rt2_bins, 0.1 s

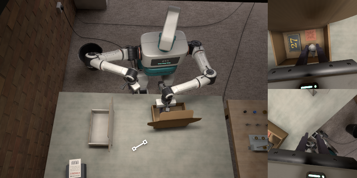R 312 -259 149, 0 0 -100, -86 -51 0, 35. L 487 -47 90, 22 0 -98, 3 -100 0, 31. Base. Camera 873 -311 1518, -38 5 -92, 10 99 1

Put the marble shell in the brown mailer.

0 128 128 128 128 128 128 185 128 128 112 128 128 128 254 128 128 128
